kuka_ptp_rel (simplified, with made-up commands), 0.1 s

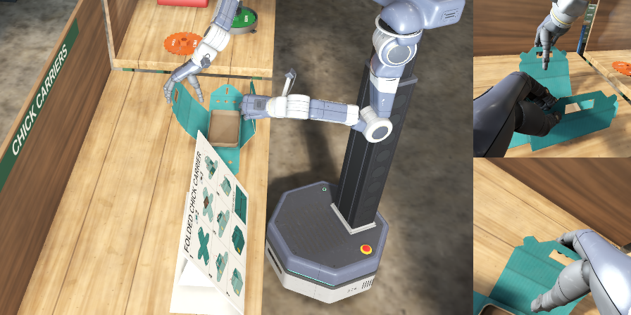R joints 32 83 -103 85 49 -65 94, 588 -130 1009, 1 18 -98, 91 -41 -7, 91, tips 15 -6 125, 21 100 125, 4 99 126, -13 100 122, -28 101 104. L joints -20 3 14 109 49 -76 -3, 403 -11 1022, -20 -66 -72, -90 41 -13, 0, tips 17 -41 123, 22 -53 126, 4 -51 124, -12 -47 121, -27 -50 109. Torso joints 697. Base. Camera 1032 1292 2199, -29 -65 -70, -92 38 3

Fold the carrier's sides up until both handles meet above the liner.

R: PTP_REL {A1 -0.40, A2 -0.31, A3 -1.87, A4 3.64, A5 -5.31, A6 -2.40, A7 5.16}
R: GRIP(90.4)
R: SET_little({little_x 0.9, little_y -4.7, little_z 2.2})
L: PTP_REL {A1 -0.14, A2 0.42, A3 -0.12, A4 -0.57, A5 -0.19, A6 0.26, A7 0.03}
SET_torso({t1 0.9})
